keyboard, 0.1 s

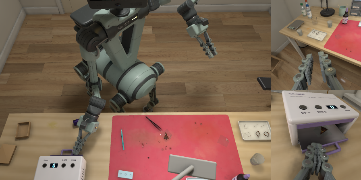R -286 994 333, -41 54 -74, -87 0 48, 0. L 349 772 726, 53 57 -63, -77 0 -64, 16. Camera 1025, -1 83 56, 100 2 0

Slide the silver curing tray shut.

R> a1 s4 q1
